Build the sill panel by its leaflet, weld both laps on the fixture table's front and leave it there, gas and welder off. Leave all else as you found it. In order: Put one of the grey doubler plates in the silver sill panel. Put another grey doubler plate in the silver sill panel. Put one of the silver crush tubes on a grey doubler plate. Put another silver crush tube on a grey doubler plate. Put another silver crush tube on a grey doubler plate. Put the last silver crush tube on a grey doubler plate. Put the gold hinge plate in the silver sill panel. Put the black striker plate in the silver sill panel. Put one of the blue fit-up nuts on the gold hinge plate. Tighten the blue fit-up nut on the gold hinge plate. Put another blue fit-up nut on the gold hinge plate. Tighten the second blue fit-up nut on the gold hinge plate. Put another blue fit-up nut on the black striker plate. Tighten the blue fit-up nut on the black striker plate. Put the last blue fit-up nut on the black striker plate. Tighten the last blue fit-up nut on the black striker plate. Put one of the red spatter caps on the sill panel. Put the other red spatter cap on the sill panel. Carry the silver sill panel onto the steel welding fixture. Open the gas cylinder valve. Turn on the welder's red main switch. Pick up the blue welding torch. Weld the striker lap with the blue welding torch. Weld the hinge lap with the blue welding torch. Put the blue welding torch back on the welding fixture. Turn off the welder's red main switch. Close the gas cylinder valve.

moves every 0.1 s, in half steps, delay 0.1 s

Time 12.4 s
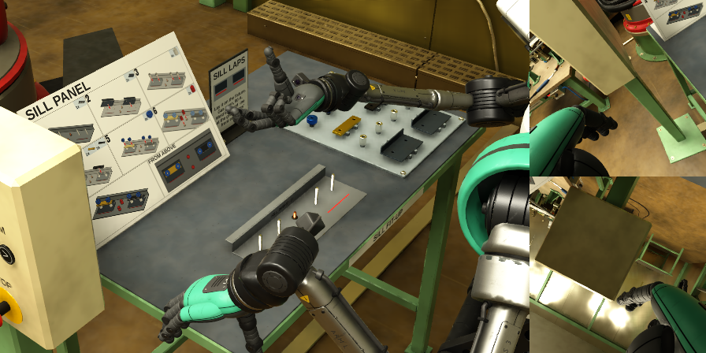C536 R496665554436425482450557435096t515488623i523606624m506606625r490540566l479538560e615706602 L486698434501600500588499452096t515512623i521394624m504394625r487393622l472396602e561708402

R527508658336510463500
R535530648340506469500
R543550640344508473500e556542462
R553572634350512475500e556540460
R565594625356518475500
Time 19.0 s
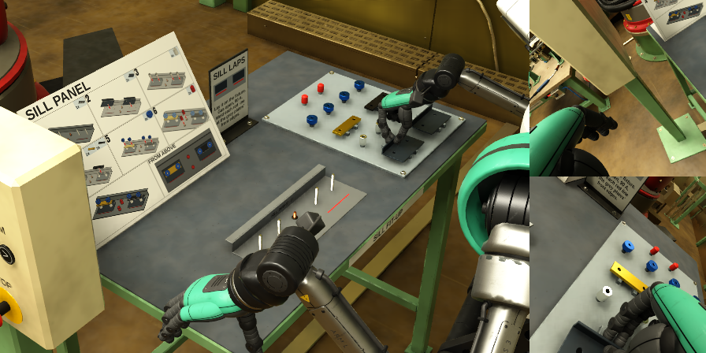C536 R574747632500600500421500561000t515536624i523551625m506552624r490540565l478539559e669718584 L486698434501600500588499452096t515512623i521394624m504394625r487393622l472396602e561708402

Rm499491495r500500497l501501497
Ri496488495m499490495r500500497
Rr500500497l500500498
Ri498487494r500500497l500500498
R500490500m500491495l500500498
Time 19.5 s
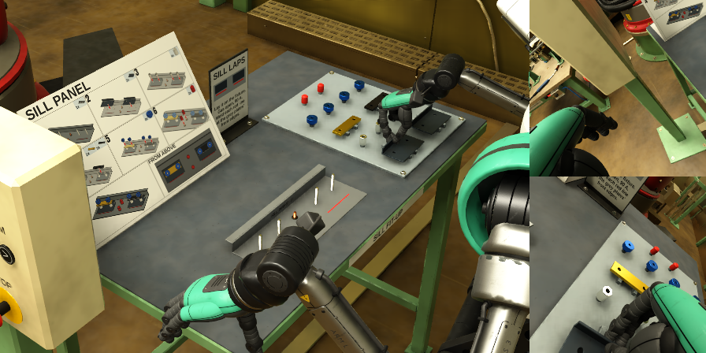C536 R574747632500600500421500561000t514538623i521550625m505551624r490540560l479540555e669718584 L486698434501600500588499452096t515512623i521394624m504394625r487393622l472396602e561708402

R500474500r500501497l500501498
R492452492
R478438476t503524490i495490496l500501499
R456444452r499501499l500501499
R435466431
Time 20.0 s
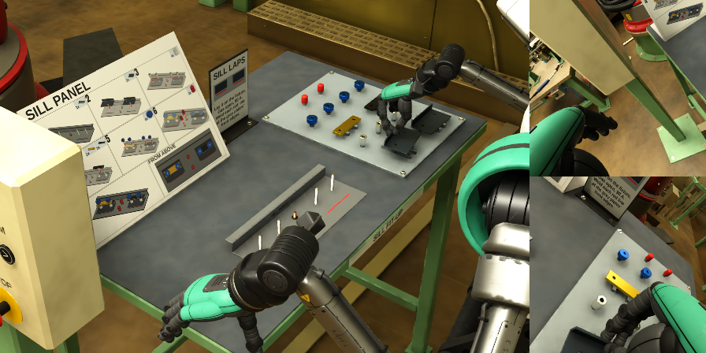C536 R572739630500600500421500561000t515537623i525548625m507551624r490541557l478541552e667718586 L486698434501600500588499452096t515512623i521394624m504394625r487393622l472396602e561708402

R421486419
R417496413i496489494r500502499
R417498413
R419498413
R419498413
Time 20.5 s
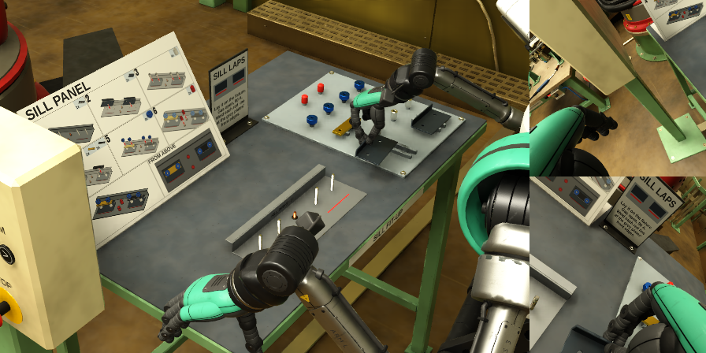C536 R554735611500600500421500561000t515538623i522549625m507551624r490543556l478542551e651721589 L486698434501600500588499452096t515512623i521394624m504394625r487393622l472396602e561708402

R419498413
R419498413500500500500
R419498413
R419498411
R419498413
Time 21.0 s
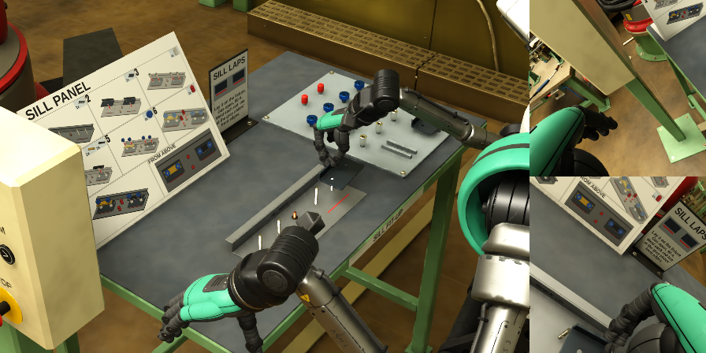C536 R533735589500600500421500561000t515538623i522550625m507551624r490543556l478542551e629725583 L486698434501600500588499452096t515512623i521394624m504394625r487393622l472396602e561708402

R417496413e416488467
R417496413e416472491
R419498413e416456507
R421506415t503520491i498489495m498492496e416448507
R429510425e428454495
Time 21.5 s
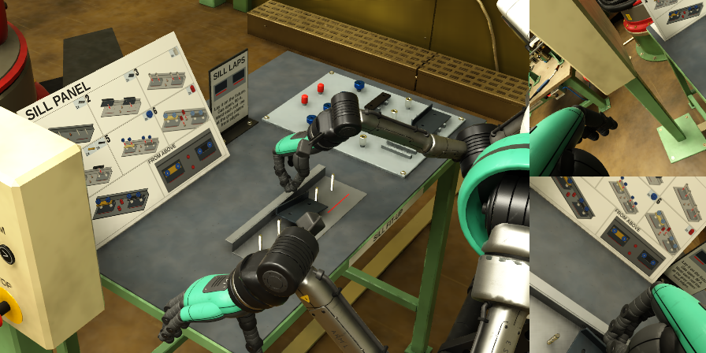C536 R513735567500600500421500561000t515542622i522549624m507549623r490543556l478542551e606720578 L486698434501600500588499452096t515512623i521394624m504394625r487393622l472396602e561708402

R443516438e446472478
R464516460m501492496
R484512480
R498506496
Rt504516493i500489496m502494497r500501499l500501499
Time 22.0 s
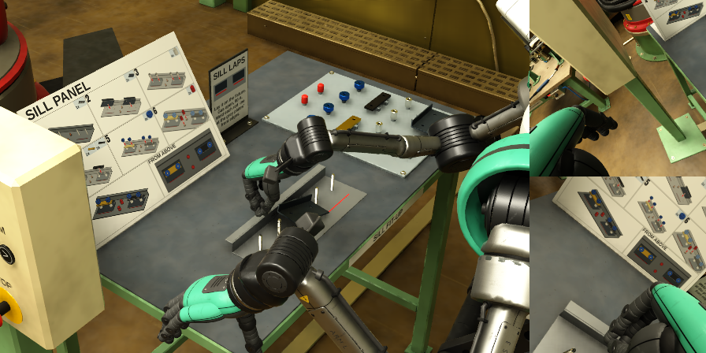C536 R500738554501600500421500561000t513544622i521549625m504548623r490543556l478542551e594713574 L486698434501600500588499452096t515512623i521394624m504394625r487393622l472396602e561708402

Rt503507497i501494498m502498499r500501498l500501498
Rt501499500i501499500m501502501
Rt500497500i500501500m500502501r500499500l501500500
R502500504t500498500r500499501l500499501
R516500524494504504500t500497501i500503501m500504501r500500503l500499501
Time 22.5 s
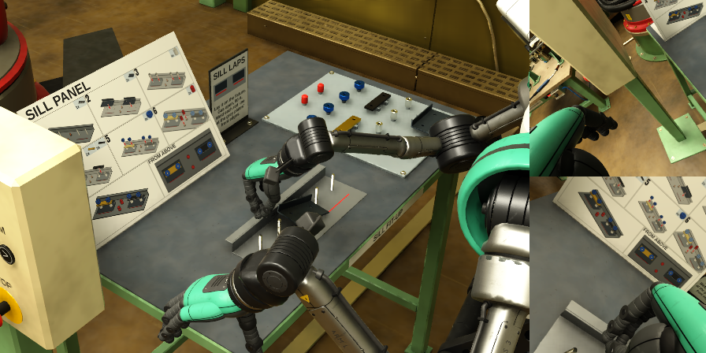C536 R500738554500600500421500561000t515540622i524549625m506550624r490544554l478543549e595713574 L486698434501600500588499452096t515512623i521394624m504394625r487393622l472396602e561708402

R534500546488510510500t500494501i501509501m500508501r500498508l501498504
R551502566484514514500t500492501i501512500m500511501r500498509l501497507e572520555
R559502574480514516500t500494501i500510500r500499504l501498506e584518561
R561504578480514516500r500500502
R559508572482514514500i499501500r500500502l500500502
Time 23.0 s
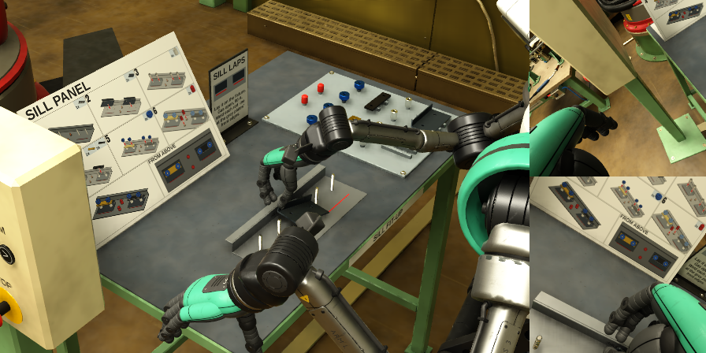C536 R509738565491599490426500567013t515532624i525561625m506561625r490541563l479539556e607717583 L486698434501600500588499452096t515512623i521394624m504394625r487393622l472396602e561708402

R546512556488510510500
R534518538l500500502
R518514518r500499501
hold
R500500500
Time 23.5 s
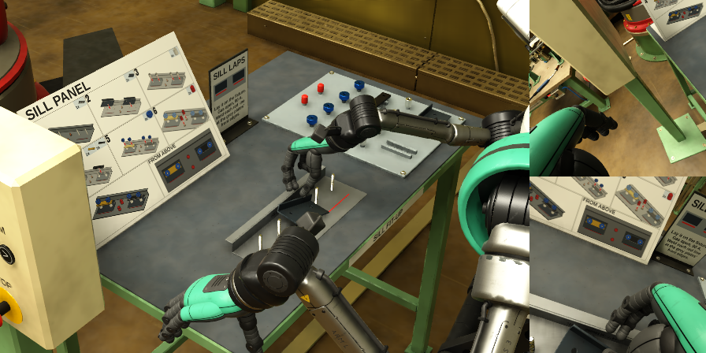C536 R519742577482597482431501572016t515531624i524562625m506562625r490541565l478539559e624720590 L486698434501600500588499452096t515512623i521394624m504394625r487393622l472396602e561708402

hold
hold
R500508498
R500518496502500500500
R500524494
R498522496t500502500i500497500m500497500
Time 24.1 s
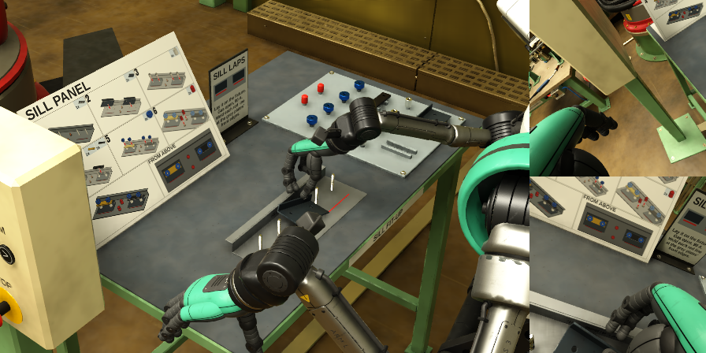C536 R519743577483597483431501572016t515531624i524562625m506562625r490540566l478539559e624720589 L486698434501600500588499452096t515512623i521394624m504394625r487393622l472396602e561708402

R496522498t500503499i500498499m500498499
R494520500t501510497i499495498m500495498r500500498l501500498
R494512500t500504500i500496500m500496500r499500500l501500500
R496504502t500500501i500498501r500500501l500500501
Rt500499502i501498501m500498502
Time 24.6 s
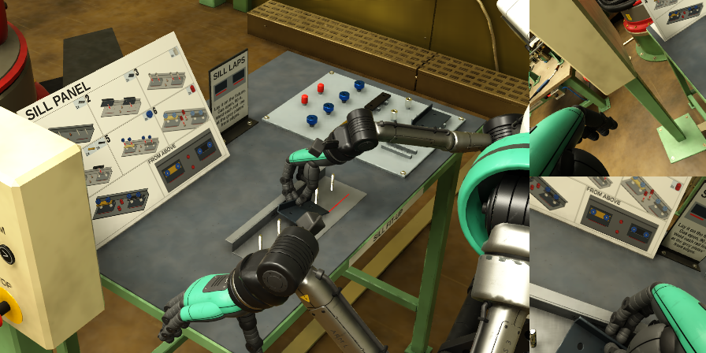C536 R518748576483597483431500572003t515538623i523557624m506556624r490540565l479539558e624721588 L486698434501600500588499452096t515512623i521394624m504394625r487393622l472396602e561708402

Rt500502501i500496500m500497501
Rt500504500i500495500m500501500
R500502500t500505500i500495500
Rt500507498i499497499m500497499r500500499l501500499
R500498500t502516493i498493496m500492497r500500497l501500498
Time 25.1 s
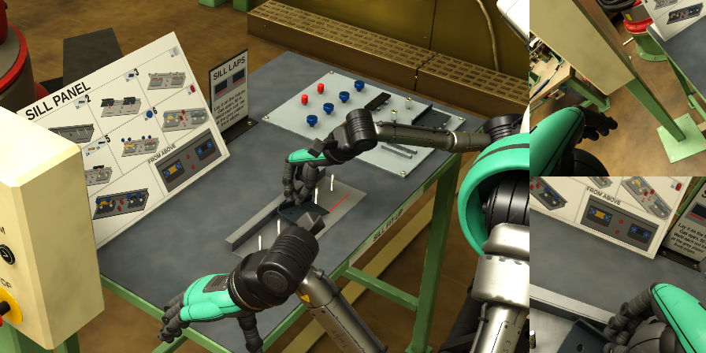C536 R518748577483597483431500572001t515538625i524553626m506554624r490540566l478539560e624721588 L486698434501600500588499452096t515512623i521394624m504394625r487393622l472396602e561708402

R498490496t503525488i497488494m499487494l501500497
R494480494502498498500t503525488i497488494r500500497
R492472490508494494500r500500497l501500497
R490468490516488486500r500500497
R490464486520482482500i497488495r500500497l500500498
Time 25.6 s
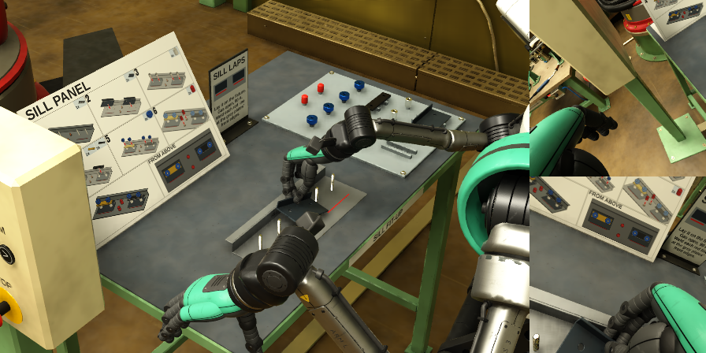C536 R517745576485598485430500571000t515540624i523553625m504552624r490540562l479539556e622721588 L486698434501600500588499452096t515512623i521394624m504394625r487393622l472396602e561708402

R488462486520482482500r500500497l500500498
R490468488518486484500e456476506
R494478492512490488500i497487494r500501498l500501498
hold
hold
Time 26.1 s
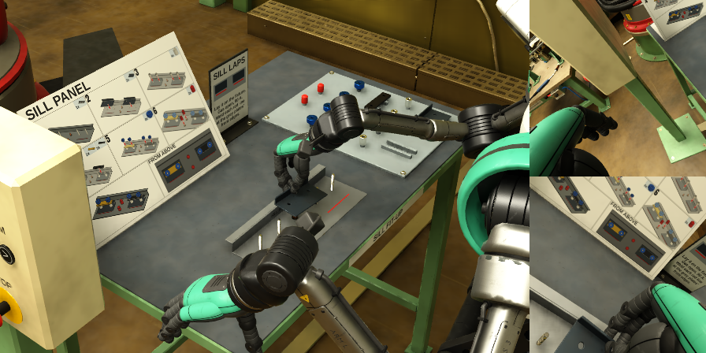C536 R515738573499600499421500562000t515540624i523553625m504552624r491540558l479539553e611715589 L486698434501600500588499452096t515512623i521394624m504394625r487393622l472396602e561708402

Rr499501499l500501499
hold
R498498498
R488498484500498500500t503525489r500501499l500501499
R476498468498494498500
R464500452496492496500
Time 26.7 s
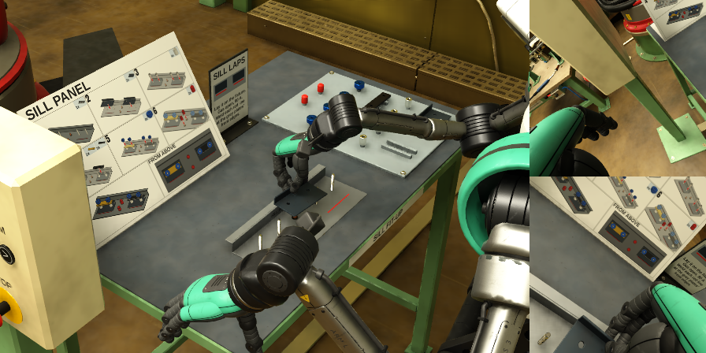C536 R514738572500600500421500561000t515540624i522553625m504551624r490542557l478541551e609715589 L486698434501600500588499452096t515512623i521394624m504394625r487393622l472396602e561708402

R458500442496490496500
R453498438496488496500
R456498440496490496500
R462500448498494498500
R472504460t502525489r500501499
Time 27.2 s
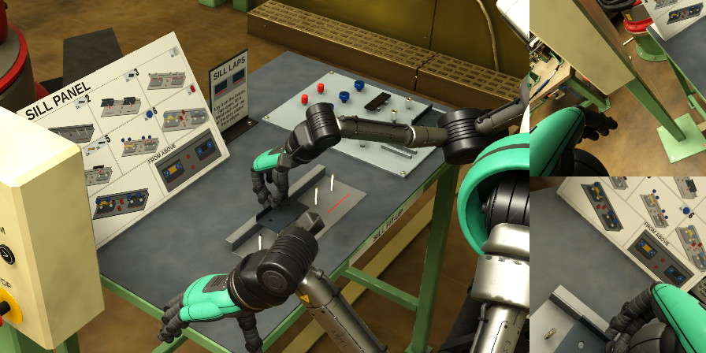C536 R504738559504600497416505554000t515540624i522553625m504551624r490542556l478542551e598713580 L486698434501600500588499452096t515512623i521394624m504394625r487393622l472396602e561708402

R484502480
R496502492
hold
R502500500
hold
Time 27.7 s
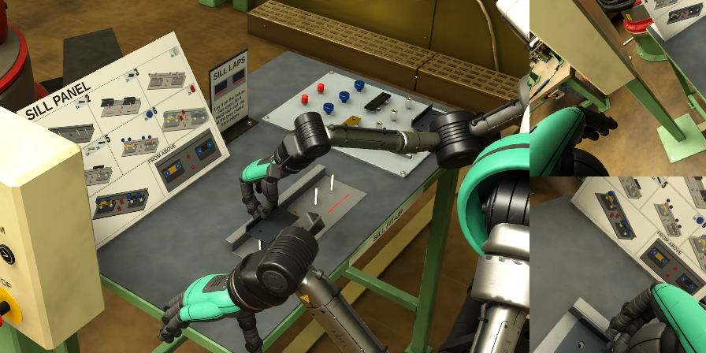C536 R500739553504600497415505553000t514540624i522553625m504551624r490543556l478542551e594712576 L486698434501600500588499452096t515512623i521394624m504394625r487393622l472396602e561708402

hold
R500502502498500498500
R500508502496500498500
R500510502
R500510500
R500512500
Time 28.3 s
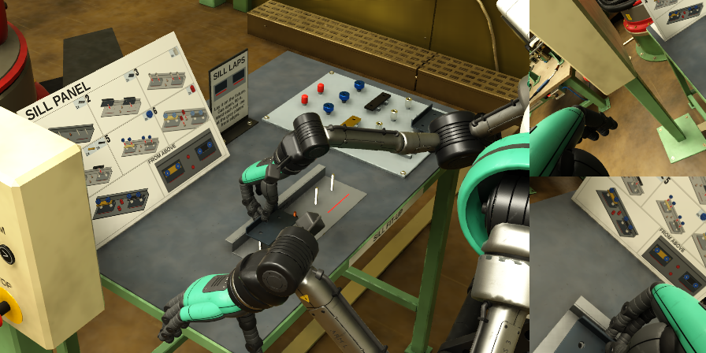C536 R500741554505600495415507553000t514540624i522553625m504551624r490543556l478542551e595712576 L486698434501600500588499452096t515512623i521394624m504394625r487393622l472396602e561708402

R500518500
R500526500
R500528500t501525488m502490495
R502524498506500508500e512506506
R504514498512500516500
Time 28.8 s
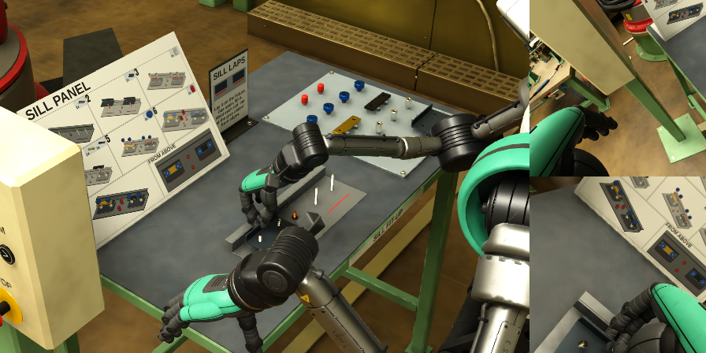C536 R500746554505600495415507553000t514540624i522553625m505552624r490543556l478542551e596714575 L486698434501600500588499452096t515512623i521394624m504394625r487393622l472396602e561708402

R504512498518500524500m498491496
R504512498522500528500
R506514498524500532500
R504512498524500532500
R504512500520500528500
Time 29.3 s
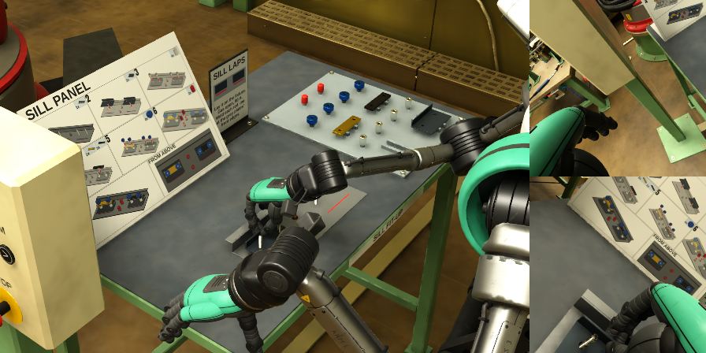C536 R500750553485598510416482552000t514540624i522553625m507552625r490543556l478542551e602717577 L486698434501600500588499452096t515512623i521394624m504394625r487393622l472396602e562708402

R502510500516500522500
R500508502510500514500t502524489m498489494
hold
hold
Rt502522490i498485493m498488493
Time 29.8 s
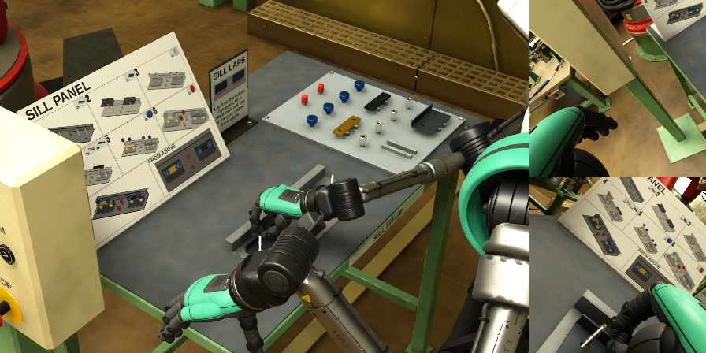C536 R500751553470593522421463548000t514541623i522554625m507553626r490543556l478542551e607720578 L486698434501600500588499452096t515512623i521394624m504394625r487393622l472396602e562708402

hold
Rt501511496i499492497m500494497
R498504504t501500500i500500501m503499500
R500496504t500499500i500501500m503501500
R500482502500500498500t500499500i500502500m501502500
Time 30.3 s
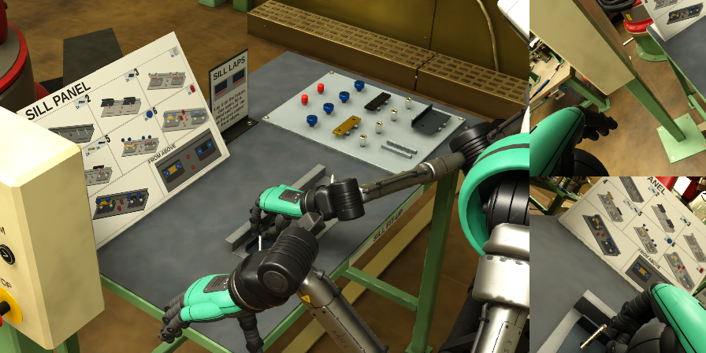C536 R500751553470593522421463548000t514540623i522555626m505553626r490543556l478542551e607720578 L486698434501600500588499452096t515512623i521394624m504394625r487393622l472396602e561708402

R498470504492500492500t500499499i500502499m501502499
R496466504482500486500t500499500i500503500m501503500e482486508
R498470504474500478500t500495500i500504500m500507500r500499504l500499503
R498470506472498476500i501503500r500499503
R498472506470498474500t501497501m500503500r500498506l501498506
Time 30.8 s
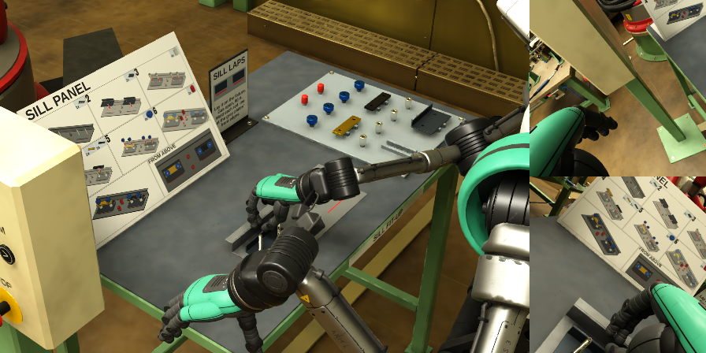C536 R500745554478597512418475552006t514537624i522559626m507558626r490542556l478541551e604718579 L486698434501600500588499452096t515512623i521394624m504394625r487393622l472396602e561708402

R498474508470498474500r500499504l500499504
R500476510468498474500t501499501l500500503
R502478512468498474500i501500500m500500499r500500502l500500502e476478510
R512478522472500478500t500496500i501504500m500504500r500500502e486472530
R528474536480500484500m500504500r500500502e504478542
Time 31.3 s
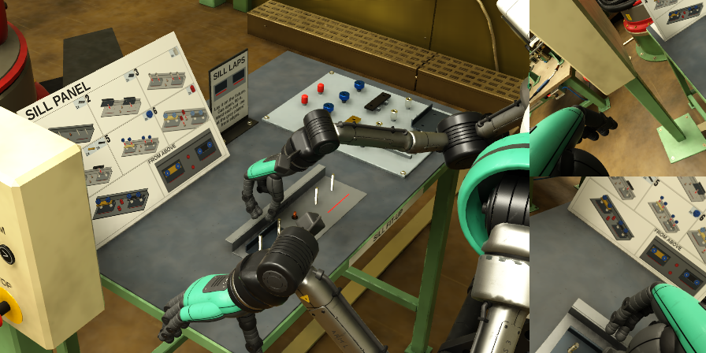C536 R501739555500599485415508553013t515533625i523560626m507561626r490541563l478540557e599714579 L486698434501600500588499452096t515512623i521394624m504394625r487393622l472396602e561708402

R546476558488500490500i500503500r500500502l501500501
R565486575494502494500
R575496585
R581500589500502498500r500499501
R579500589
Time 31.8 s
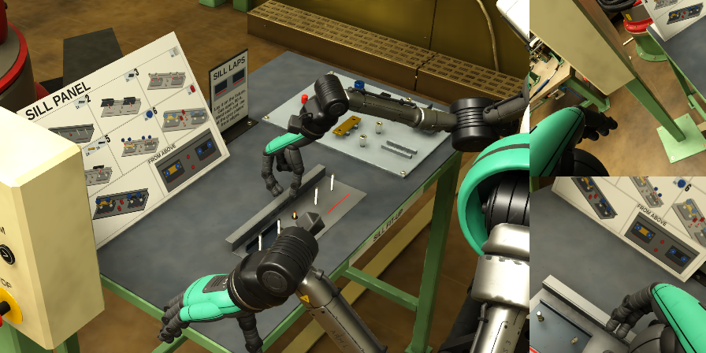C536 R514735569507597475417520552020t515529625i524564626m507565626r490541565l479540559e608712591 L486698434501600500588499452096t515512623i521394624m504394625r487393622l472396602e561708402

R579500589502502498500
R579502587e590486547
R579502589500502498500
R579500589
R579498589500502498500
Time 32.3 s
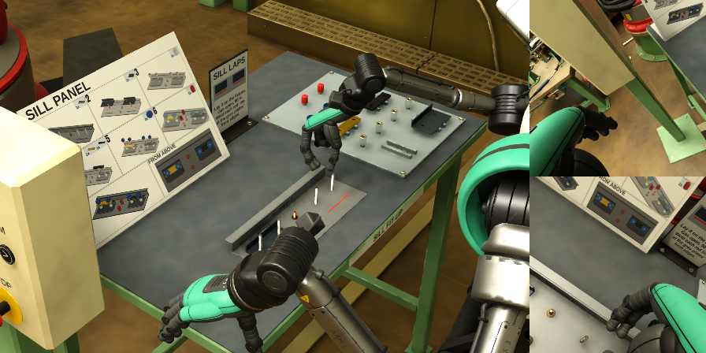C536 R533735591508597476418520554020t515529625i524564626m507565626r490540566l479540559e630710603 L486698434501600501588499452096t515512623i521394624m504394625r487393622l472396602e561708402

R579500587
R579500589500502500500
R579500587500502500500
R579500589500504498500
R579500589
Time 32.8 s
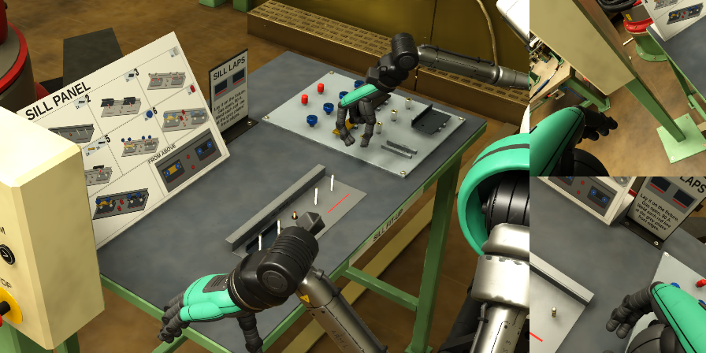C536 R553735613507597475419520555020t515529625i524564626m507565626r490540566l479540559e653701609 L486698434501600500588499452096t515512623i521394624m504394625r487393622l472396602e561708402

R579500589
R579500587500502500500
R579500587
R579500587500502498500
R579500587500502498500
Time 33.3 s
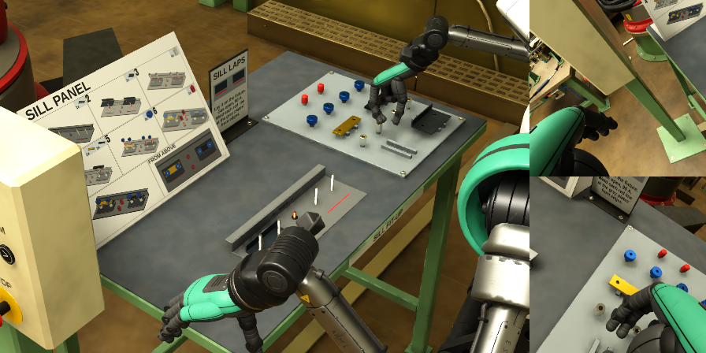C536 R573735635507597475420520556020t515529625i524564626m507565626r490540566l479540559e670691609 L486698434501600500588499452096t515512623i521394624m504394625r487393622l472396602e561708402

R577502585504502498500
R571506577508502500500
R556510560516502504500
R540512540526502508500
R528512524532502508500
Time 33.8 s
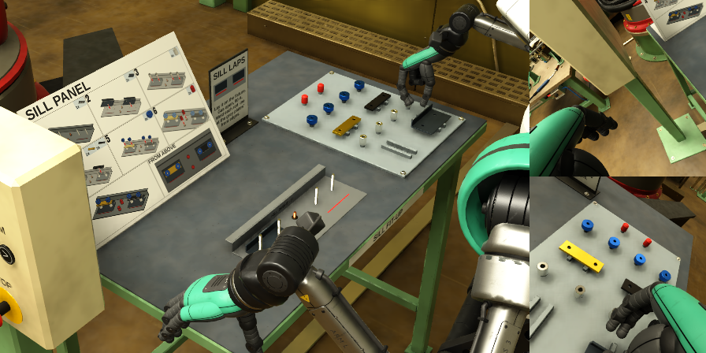C536 R592736656505598482421515559020t515529625i524564626m507565626r490540566l479540559e678695601 L486698434501600500588499452096t515512623i521394624m504394625r487393622l472396602e561708402

R520510514530502508500
R514506508522500506500
R506504504
hold
hold
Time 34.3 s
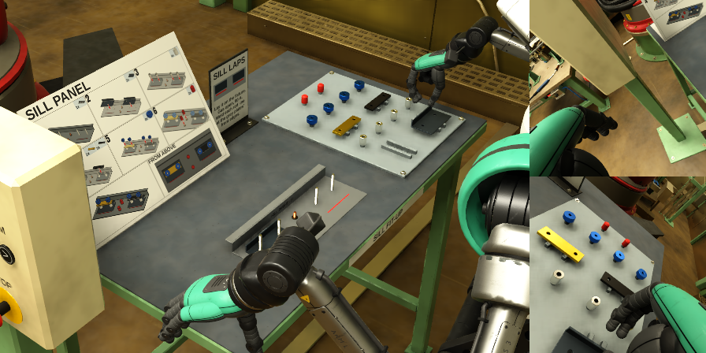C536 R595738660500600500421500561020t515529625i524564626m507565626r490540566l479540559e682700595 L486698434501600500588499452096t515512623i521394624m504394625r487393622l472396602e561708402

hold
hold
hold
R500512500
R500526502
R500534500
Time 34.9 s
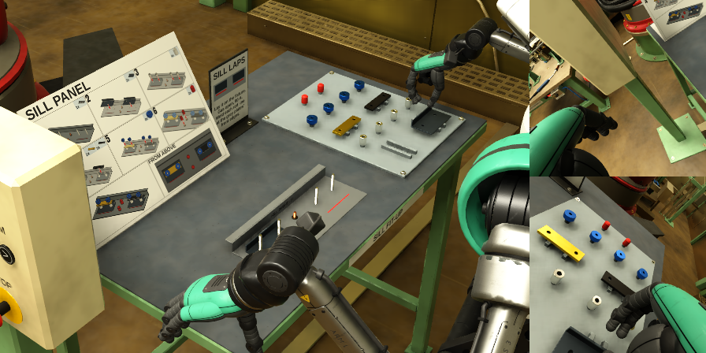C536 R595741660500600500421500561020t515529625i524564626m507565626r490540566l479540559e682700595 L486698434501600500588499452096t515512623i521394624m504394625r487393622l472396602e561708402

R500530500t500503500i500497500m500496500
R500526500t500505499i500497499m500497499
R500524500t501513496i499493498m499494497r500501498l500500499
R500516500t500503499i500498499m500498499r500501500l500499501
Rt501507498i499496499m500496499r500500498l500500499
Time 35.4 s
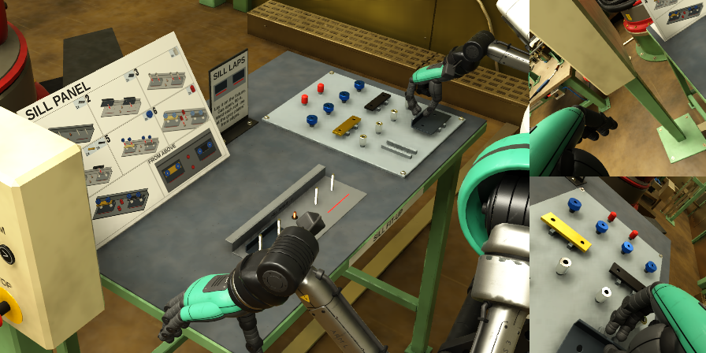C536 R595747660500600500421500561006t515538622i523559624m506559624r490540565l479540559e681701594 L486698434501600500588499452096t515512623i521394624m504394625r487393622l472396602e561708402

R500500500t501512496i499494498m500494498r500500497l500500497
Rt501511496l501500497
Rt502514494i499493498m499493497r500500497l501501498
Rt502515493i499492497m499492496r500500497l501501498
Rt502516493i499491497m499491496l500500498
